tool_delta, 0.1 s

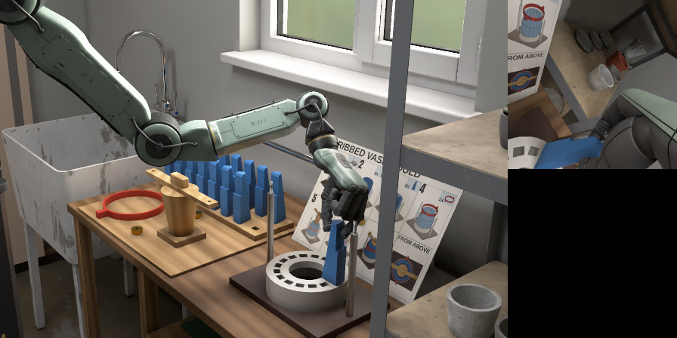R 179 616 1283, -24 94 -24, 75 2 -67, 11, tips 19 37 148, 20 79 150, 8 54 76, -14 51 67. Camera 814, 0 35 94, 100 0 0

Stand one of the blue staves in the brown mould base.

R499500496500500500501t500499500i500500500m500499501r500499501
